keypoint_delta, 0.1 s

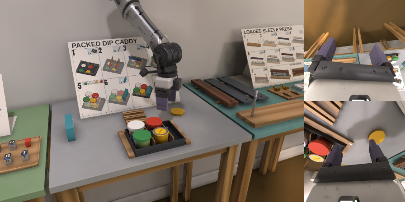R 49 355 747, 0 100 0, 41 0 91, 73. L 437 175 325, 0 100 0, -100 0 -1, 94. Base. Camera 1231, 0 42 91, 100 1 0

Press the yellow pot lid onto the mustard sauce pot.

R540502540 L500500500 B500500500
